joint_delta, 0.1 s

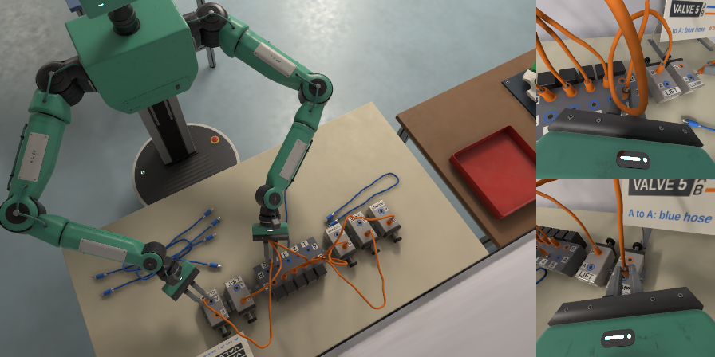R joints 77 38 -98 87 -148 28 59, 789 -151 91, 75 35 -55, 43 -90 1, 13. L joints 76 33 -98 87 -154 32 66, 782 88 91, 76 -38 -53, -44 -90 0, 13. Torso joints 654. Base. Camera 1057 -62 1389, -37 19 -91, 47 88 -1

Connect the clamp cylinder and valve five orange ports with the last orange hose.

R515473487453537480477487 L523470478450542478484487 T499 B500500500
